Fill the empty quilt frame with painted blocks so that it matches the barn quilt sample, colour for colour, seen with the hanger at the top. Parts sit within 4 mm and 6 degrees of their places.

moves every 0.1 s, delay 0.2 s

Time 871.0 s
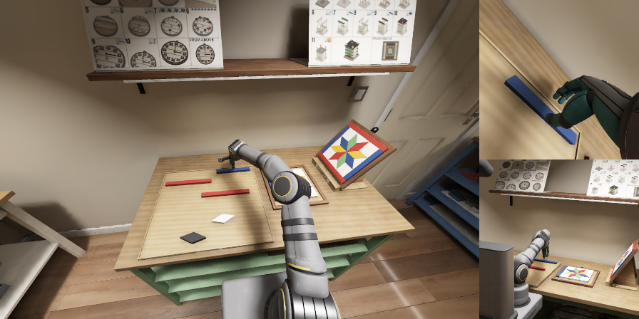C539 R491647417500600500486500599031t513518604i520561605m505561605e537587324

hold
hold
R502506498
R503513497
R504517497
R502517498t500502500i500497500m500498500
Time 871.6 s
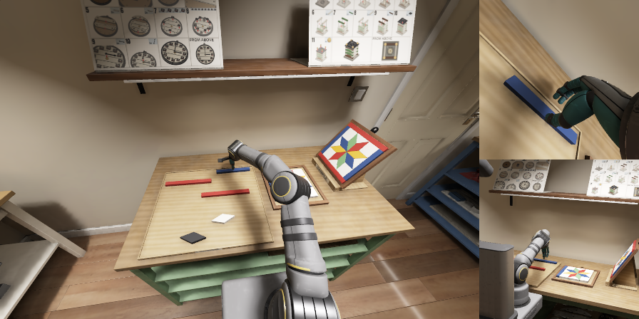C539 R491648416500600500486500599031t513518604i520561605m505561605e537586324

R502514499t500505500i500495500m500496500
R501510500i500495500
Rt500504500i500495500m500496500
Rt500503500i500496500m500496500
Rt500503500m500496500
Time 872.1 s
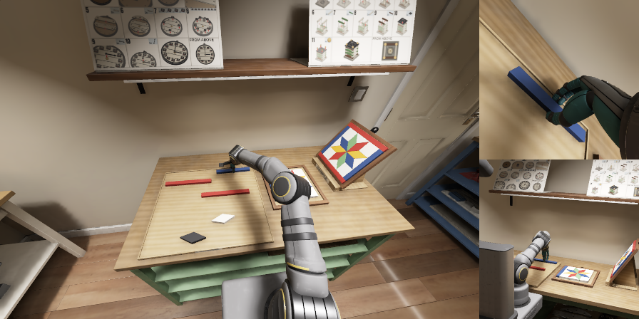C539 R492654416500600500486500599021t513522604i520556605m505557605e537587325

Rt500501500m500501500
Rt500505499i499497499m500500499
Rt500509498i499495499m500498499
hold
Rt501509498i499494498m500496499
R500498500m500496499
R500493500
R501486500
R502480500500501500500
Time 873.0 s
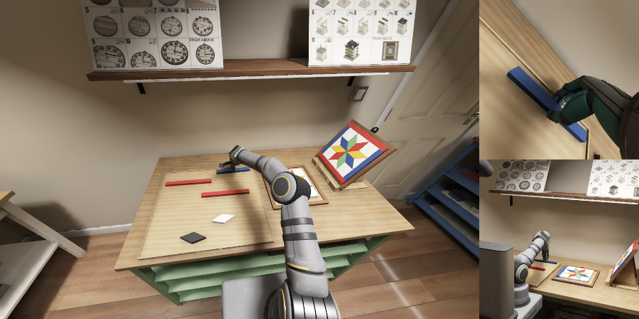C539 R492654416500600500486500599017t513524604i520554605m505554604e537588325

R504477500
R507480500500503500500
R514484500500505500500
R530490501500512500500e510491495
R548494501500519500500e515489493
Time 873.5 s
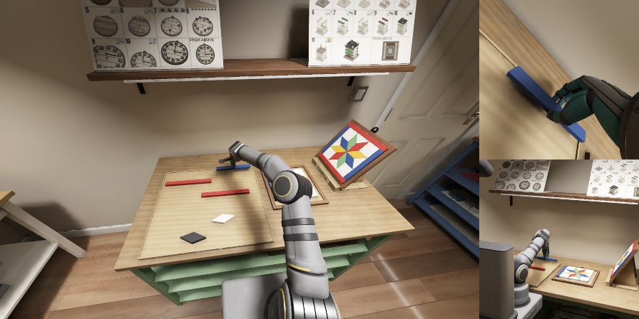C539 R493647416500600500488500599017t513524604i520553605m505554605e538584323

R570497500500528500500
R588499498500535500500
R601499494500540500500
R609499489499543500500
R611499483499545499500e521487487
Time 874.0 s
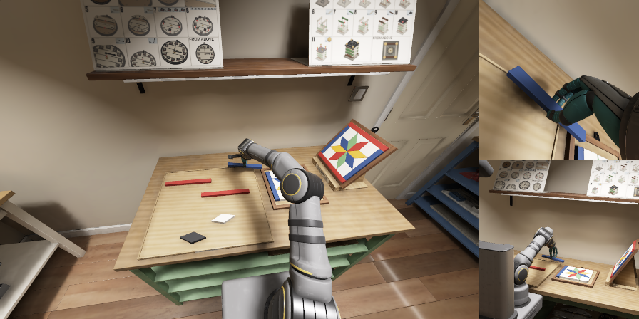C540 R514647415500600500520500598017t513524604i520553605m505554605e543580318

R611500479499546499500e521491489
R608499474500546499500e521494490
R605500470500546499500
R599500467500545499500
R591501466500543500500
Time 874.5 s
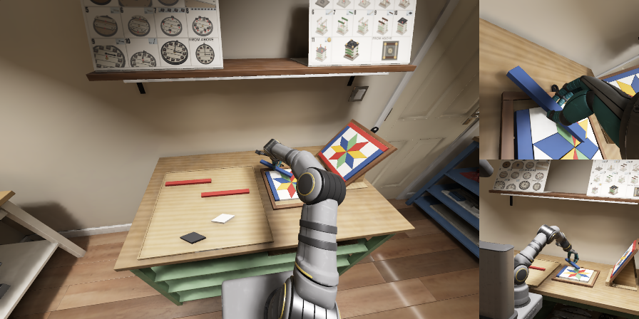C540 R553647410500600500568500574017t513524604i520553605m505554605e549577314

R578505468500538500500
R564508472500532500500
R545508479499523499500
R530506486499515499500
R516504492
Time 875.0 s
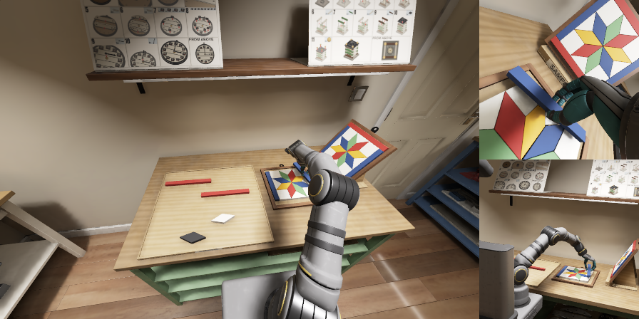C540 R587648397499600500596501527017t513524604i520553605m505554605e555578313

R507502496500504500500
hold
hold
hold
hold
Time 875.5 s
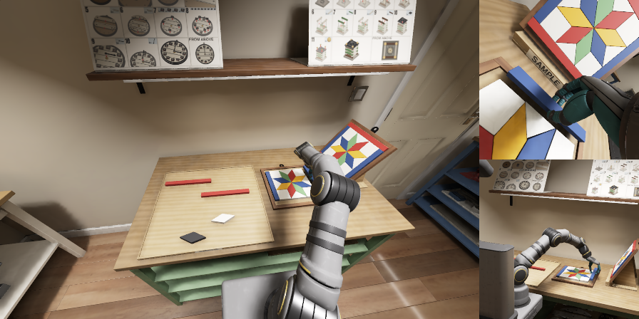C540 R595650394500600500599500513017t513524604i520553605m505554605e557579313

hold
R499503502499501500500
R498507503499502500500
R498510503
R498510502
R496507501
R494504500
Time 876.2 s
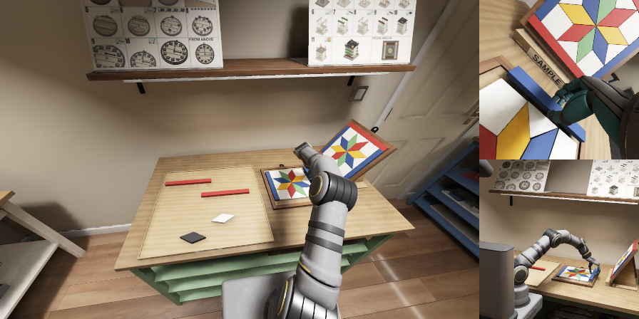C540 R594652394500600499599500511017t513524604i520553605m505554605e557581315

R494502500
R495500500
R497500500
hold
R500500500500501500500
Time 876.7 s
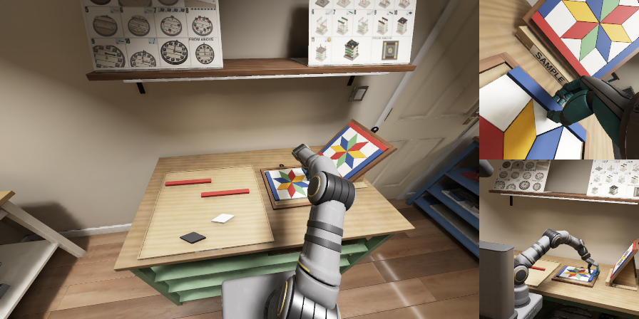C540 R592653394500600499599500511017t513524604i520554605m505554605e556581315

R502500500501502500500
R502499500504502500500
R502499499507501501500e505491492
R501499499508501501500
Rt501507498i500496499
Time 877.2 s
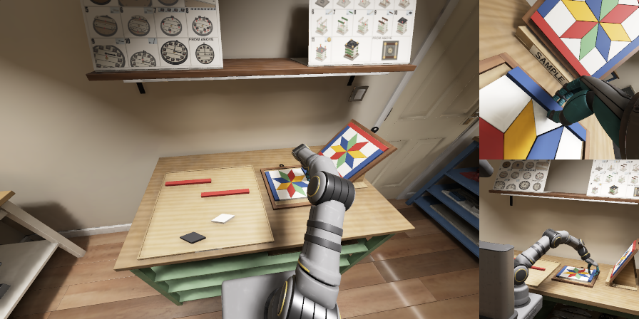C540 R593653394500600500600500510017t512524604i520554605m505554605e556581315

R500500499503500500500t500502500i500499500m500499500
R500500500501499500500t500499500i500501500m500501500
Rt500499500i500501500m500502500
R500499500t500498500i500502500m500502500
Rt500498500i500503500m500503500
